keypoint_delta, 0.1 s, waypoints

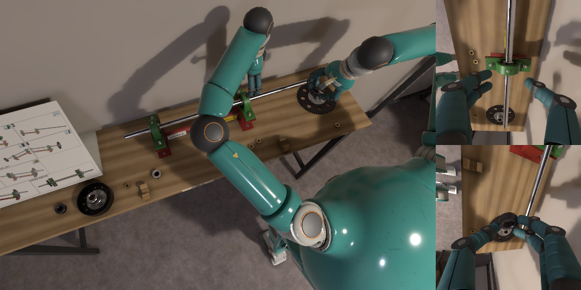R 336 630 492, -13 95 29, -55 -31 77, 24, tips 0 -22 146, 12 22 147, -12 16 145. L 105 643 521, 0 100 0, -35 0 94, 55, tips 0 37 145, 12 -35 147, -12 -36 147. Base. Camera 841, 1 91 42, 100 -1 0

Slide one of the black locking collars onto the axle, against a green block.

R547469518453490502472496478t500510497i500490497m500498500 L529497510500500504502499495t500500500i500500500m500500500 B500499500
